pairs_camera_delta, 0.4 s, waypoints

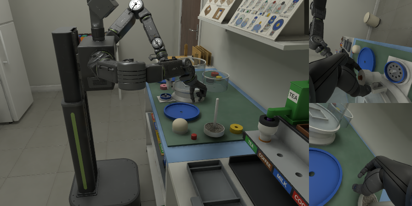R 200 -16 1121, 1 90 43, 90 -20 39, 9, tips 13 24 105, 13 55 105, 6 36 62, -8 34 55, -18 34 49. L 81 -146 1357, 47 82 32, 15 -43 89, 26, tips 13 -13 105, 12 -65 105, 5 -37 62, -8 -34 55, -18 -32 50. Base. Camera 603, -1 -90 -43

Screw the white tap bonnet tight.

R: position x=+0 y=+0 z=+0 rotation rx=-0.1 ry=+0.0 rz=+0.0 grip=+1 thumb thumb_x=+0 thumb_y=-1 thumb_z=+0 index index_x=+0 index_y=+0 index_z=+0 middle middle_x=+0 middle_y=+0 middle_z=+0 ring ring_x=+0 ring_y=+0 ring_z=+0 little little_x=+0 little_y=+0 little_z=+0 | L: position x=+0 y=+0 z=+0 rotation rx=-0.4 ry=-26.5 rz=-12.8 grip=+1 thumb thumb_x=+0 thumb_y=+0 thumb_z=+0 index index_x=+1 index_y=+0 index_z=+0 middle middle_x=+0 middle_y=+0 middle_z=+0 ring ring_x=+0 ring_y=+0 ring_z=-1 little little_x=+0 little_y=+0 little_z=-1 | base forward=+0 left=+0 turn_left=+0.0
